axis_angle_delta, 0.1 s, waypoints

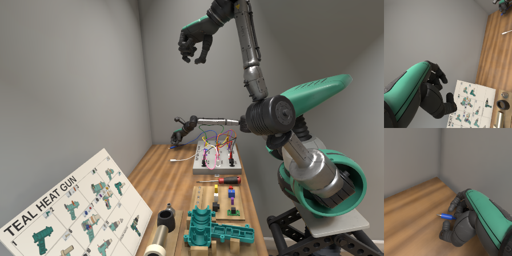R 687 -549 26, 41 26 -87, 52 -85 -2, 12, tips 17 28 106, 17 66 108, 6 43 74, -10 40 66, -21 39 60. L 479 134 534, 34 20 -92, -72 68 -12, 13, tips 17 -27 107, 17 -66 107, 6 -44 75, -10 -40 66, -21 -39 59. Base. Camera 412 848 536, 10 -96 -27, -99 -9 -5

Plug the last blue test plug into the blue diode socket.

right position: 0.6 -1.1 -3.2; rotation: 0.01 -0.06 1.00 8.6; gripper: 1.1; thumb: 0.0 0.0 0.0; index: 0.0 0.0 0.0; middle: 0.0 0.0 -0.1; ring: 0.0 0.1 -0.1; little: 0.0 0.0 -0.1
left position: 0.1 0.0 0.0; rotation: 0.81 0.58 0.09 0.4; gripper: 1.3; thumb: 0.0 0.1 0.0; index: 0.0 0.0 0.0; middle: -0.1 0.0 0.0; ring: 0.0 0.0 0.0; little: 0.0 0.0 0.0
base: 0.0 0.0 0.0
